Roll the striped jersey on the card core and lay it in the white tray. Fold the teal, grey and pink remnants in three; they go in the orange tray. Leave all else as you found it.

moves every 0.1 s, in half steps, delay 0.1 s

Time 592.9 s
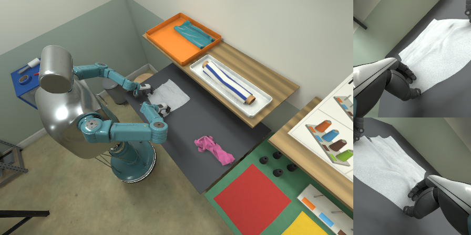C560 R440765414501600501580499560026t514527624i521567625m504567625e450688338 L406765461501600501420501440025t514473624i521433625m504433625e324710487

Rt501503500i500498500m500499500 L498506500t501496500i500502500m500501500
Rt502512497i500492498m500495498 Lt502490498i500506499m500504499
R500506498t503521494i500486496m500492498 Lt502483496i500511497m500506498
Rt502518495i500489497
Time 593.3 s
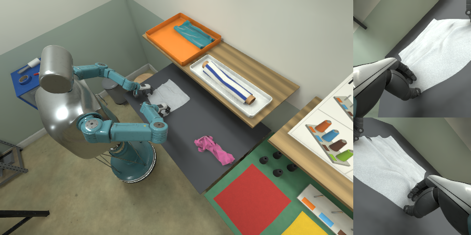C560 R440765414501600501580499560010t516536622i521560624m504563624e450689338 L406765461501600501420501440013t515466623i521438624m504437624e324711487

Rt501515495i499491497m500495499 L498504500t501488497i500508498m500504499
R498502498t498485504i500509503m500505502 Lt500497499i500503500
R500500500t498482505i500510504m500506503 L500500500t500502501i500499501m500501501
Rt498482505i501511504m500507503 Lt500502501i500501500m500501501
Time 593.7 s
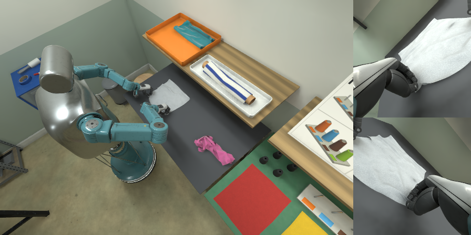C560 R440765414501600501580498560012t515535623i521561625m504563625e450689338 L406765461501600501420502440001t516457621i521443623m504440624e324711487

Rt499489502i501509502m500505502 Lt500501501m500502500
Rt500492501 Lt500499500
Li500501500m500502500
Rt500495501m500501500
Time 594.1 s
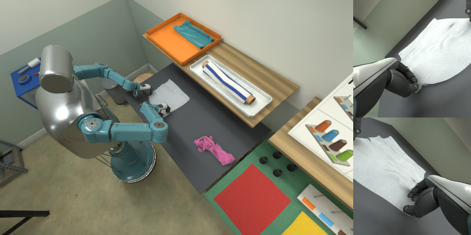C560 R440765414501600501580498560025t515527625i521568626m504566626e450688338 L406765461501600501420502440000t516458622i521444623m504442624e324711487

Rt500496501i500501500 Lt500502501i500499501m500500501
Rm499500500
Rt500497500i500499499m500499499 Lt499504502i500498501
Rt500498500m500498499
Ri500497499 Lt499503501
hold
Rt500499500 Lt500503501
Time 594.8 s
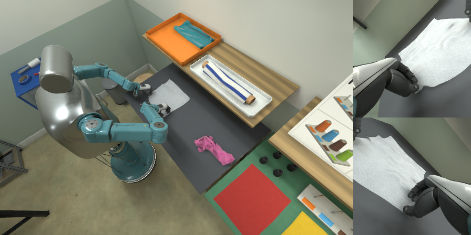C560 R440765414501600501580499560023t515527624i521565625m504565625e450688338 L406765461501600501420502440003t515461623i521443624m504442625e324711487

Ri500499500 Lt500503501
Rt500497500i500501500m500502500 Li500498501
Lt500503501
Rt500499500i499500500m500499500
R498506498t501505499i500496499
Rt501515496i499490497m500494498
Rt503524492i499485495m500492497
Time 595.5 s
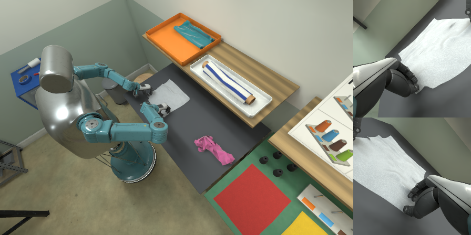C560 R440765414501600501580499560020t515529624i521564625m504565625e450689338 L406765461501600501420502440004t515462623i521443625m504442625e324711487

R500506500t503524491i499486495m500492497
Rt502517493i500489496m500494498
R500504500t501513495i500491497
Rt501510497i500493498m500497500
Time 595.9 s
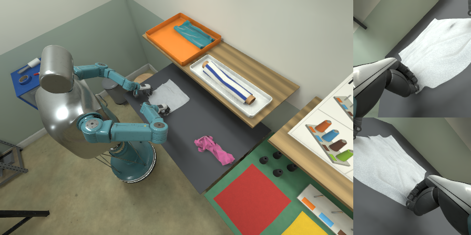C560 R440766413501600501580498560000t516542620i520556623m504558623e450689338 L406765461501600501420502440005t515462623i521442625m504442625e324710487

Rt500505499i500495499m500499500
R500506500t500501500i500497500m500499501
Rt500500501i500498501
R498506500t499499501i500500501m500500501
Rt499493503i501506502m500503502
R496506497t499493503i501505502
Rt499494503i501504502m500501502
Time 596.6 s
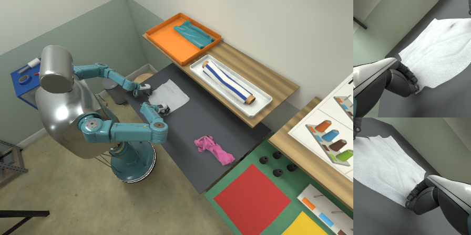C560 R440765414501600501580498560003t516539623i521557624m504558624e450689338 L406765461501600501420502440005t515462623i521442625m504442625e324710487

Rt500502500i500498500m500499500
R498506498t501512496i499491497m500495498
Rt502522490i499485493m501491496
R498506498t503523489i499484493
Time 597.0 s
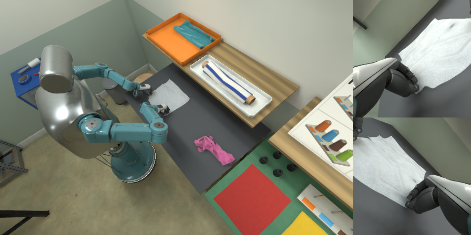C560 R439765413501600501580498560000t516541623i521556624m504556624e450689338 L406765461501600501420502440005t515462623i521442625m504442625e324711487

Rt503525487i499482492m501491496
R498506498t503526487
Rm500491496
hold
Ri503481492
Rt505526487
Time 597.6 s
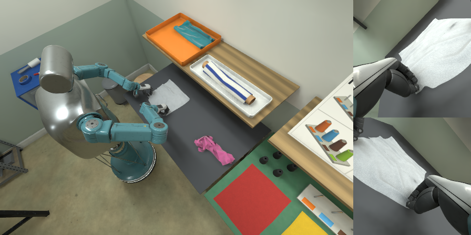C560 R439765413501600501580498560000t514542623i517556624m504555624e450689338 L406765461501600501420502440005t516462623i521442625m504442625e324710487

hold
Rm500491496
Rt505527487
Rm501491496
hold
Rt505527486i503480491
hold
Lt500503501m500499501
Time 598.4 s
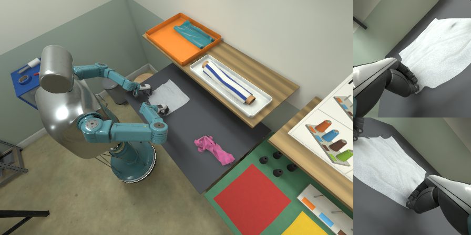C560 R439765413501600501580498560000t516542623i519556625m505555624e450689337 L406765461501600501420502440005t515462623i521442625m504442625e324710487

L498500500t500507501i500495501m500495501
L496498499t500511501i500491501m500492501
L496496499t500511500i500491500m500491500
L498494500t500509500
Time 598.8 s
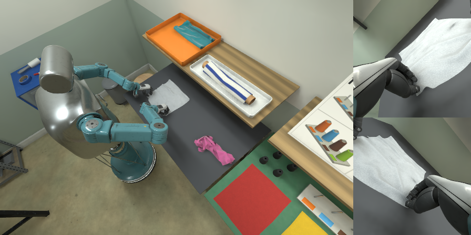C560 R439765413502600501580498560000t517541623i521555625m505555625e450689337 L405765461501600501420501440018t515469624i521436626m504436626e324710487

L500494500t500504500i500497500
hold
L502498502
L504500503
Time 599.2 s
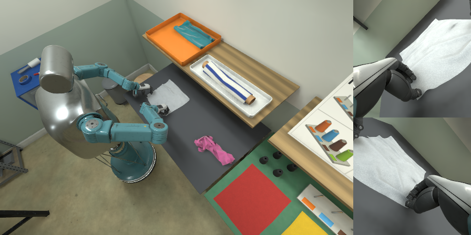C560 R439765413502600501580498559000t517541623i521555625m505555625e450689337 L405764461501600501420501440028t515475624i521432626m504432625e324710487

L503500504502500498500
hold
hold
hold
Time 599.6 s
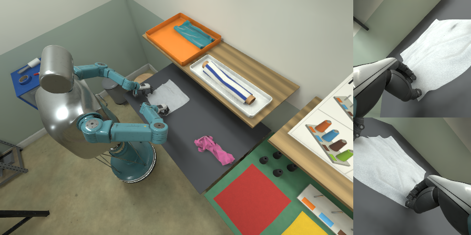C560 R439765413502600501580498559000t517541623i521555625m505555625e450689337 L406764462502600502420503440028t515475624i521432626m504432625e324710487

L500504498t500499500
L499506496
L499506496
L499504496
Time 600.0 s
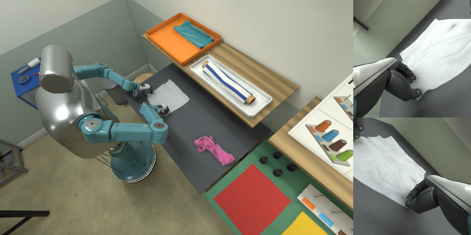C560 R439765413502600501580498559000t517541623i521555625m505555625e450689337 L405764461502600502420503440027t515474624i521432626m504432625e324711487

hold
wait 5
L502502502
hold
hold
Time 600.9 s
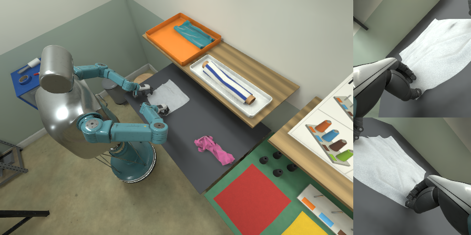C560 R439765413502600501580498559000t517541623i521555625m505555625e450689337 L405765461502600502420503440027t515474624i521432626m504432625e324711486

hold
hold
L500502500
L500506500
L500510500
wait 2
L500508502
L500506502
L500506502500500500500
Lt501496499i500504499m500502499
Lt502485496i500511497m500505498
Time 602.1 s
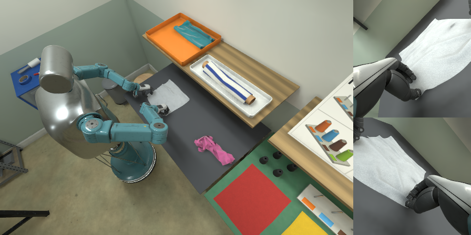C560 R439765413502600501580498559000t517541623i522555625m505555625e450689337 L405765461502600501420502440027t515474624i521432626m504432625e324711486

L498508500t503475492i499517495m500509497
L500506500t503474490i499516494m500509497
Lt502480492i499513495m500508498
L500504500t501487495i500510496
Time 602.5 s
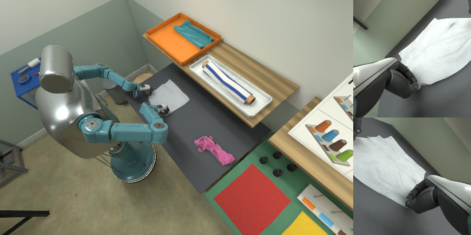C560 R439765413502600501580498560000t517541623i522555625m505555625e450689337 L405766461502600501420502440000t517456619i520444622m504441622e323711486

Lt501493498i500508497m500502500
L500506500t500498500i500506499m500501501
L500508500t500501501i500504500m500500501
Lt500505502i501500501
